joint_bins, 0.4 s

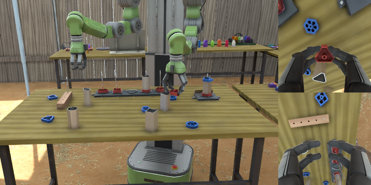R joints 18 -9 81 37 125 142 -86, 504 -335 161, 0 1 -100, -97 -23 0, 17, tips 19 -17 130, 18 17 131, -18 17 131, -18 -17 131. L joints -4 -15 56 69 54 -140 -46, 475 172 77, 1 0 -100, 23 97 1, 17, tips 19 16 146, 18 -17 146, -18 -31 146, -18 29 146. Torso joints 781. Base. Camera 1731 385 478, -91 -29 -31, -30 95 -2

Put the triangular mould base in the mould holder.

144 155 105 113 141 112 108 36 128 128 128 128 128 128 128 128 128 128 128 128 80 121 139 124 129 126 147 5 128 128 128 128 128 128 128 128 128 128 128 128 128 128 128 128
